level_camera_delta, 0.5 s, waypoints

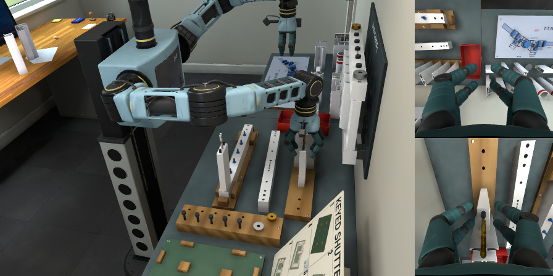R 224 690 920, 0 100 0, -96 0 29, 36, tips 19 -26 131, 19 26 131, -19 25 131, -19 -25 131. L 252 544 1366, 0 100 0, 29 0 96, 22, tips 19 19 131, 19 -19 131, -19 -19 131, -19 19 131. Base. Camera 834, -6 56 83, 99 10 0

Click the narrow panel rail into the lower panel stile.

R501499501500500500472t500512500i500489500m500489500r500510500 L500500500500500500501t500500500i500499500m500500500r500500500 B500500500
